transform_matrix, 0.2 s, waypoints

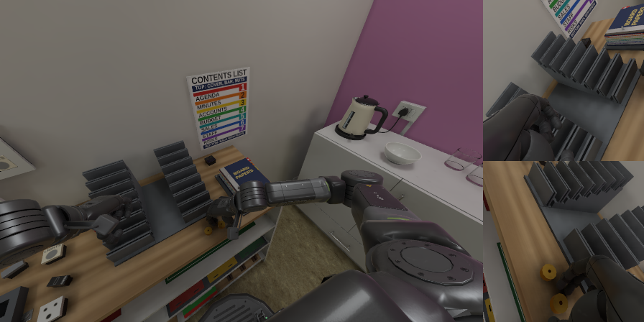R 358 -86 17, -1 0 -100, 70 72 -1, 38, tips 15 20 124, 24 73 125, 6 73 125, -10 40 66, -21 39 60. L 383 161 162, 0 0 -100, -94 34 0, 18, tips 17 -24 107, 17 -70 108, 6 -43 74, -10 -40 66, -21 -40 59. Base. Camera 76 -34 577, 67 -31 -67, -41 -91 1
right matrix: -0.717 0.698 -0.007 0.358 0.698 0.717 -0.002 -0.086 0.004 -0.006 -1.000 0.017; gripper: 0.038; thumb: 0.015 0.020 0.124; index: 0.024 0.073 0.125; middle: 0.006 0.073 0.125; ring: -0.010 0.040 0.066; little: -0.021 0.039 0.060
left matrix: -0.341 -0.940 0.000 0.383 -0.940 0.341 0.003 0.161 -0.003 0.001 -1.000 0.162; gripper: 0.018; thumb: 0.017 -0.024 0.107; index: 0.017 -0.070 0.108; middle: 0.006 -0.043 0.074; ring: -0.010 -0.040 0.066; little: -0.021 -0.040 0.059
base: 0.000 0.000 0.000

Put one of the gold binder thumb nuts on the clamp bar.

right matrix: -0.717 0.697 -0.006 0.359 0.697 0.717 -0.001 -0.086 0.003 -0.005 -1.000 0.014
left matrix: -0.341 -0.940 0.001 0.383 -0.940 0.341 0.004 0.161 -0.004 0.000 -1.000 0.162; middle: 0.006 -0.044 0.074; little: -0.022 -0.040 0.059
